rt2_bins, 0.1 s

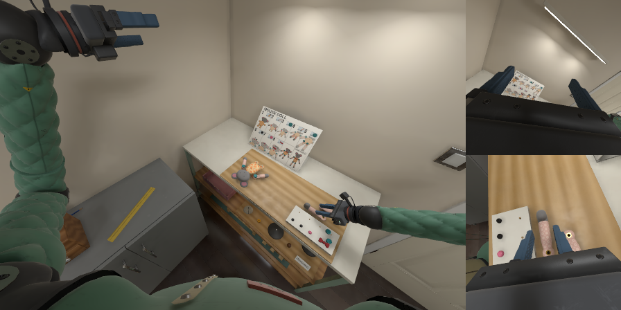R 515 -407 869, 44 53 -73, 77 -64 0, 38. L 579 245 1558, 76 -64 -7, -58 -73 37, 110. Base. Camera 140 4 1618, 69 5 -72, 7 -100 0

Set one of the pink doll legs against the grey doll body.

0 130 131 123 128 128 128 166 128 128 128 128 128 128 0 128 128 128
